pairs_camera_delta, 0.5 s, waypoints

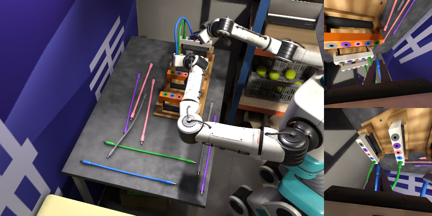R 159 -360 1475, -41 -8 91, -70 67 -26, 13. L 68 -241 1407, -29 -27 92, -95 2 -30, 13. Base. Camera 1120, 0 -64 -77

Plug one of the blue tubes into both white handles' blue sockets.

R: position x=-4 y=-42 z=+73 rotation rx=+1.9 ry=-6.7 rz=+18.2 grip=-13 | L: position x=+44 y=-47 z=+54 rotation rx=+15.2 ry=+1.3 rz=-9.6 grip=-13 | base forward=+0 left=+0 turn_left=+0.0
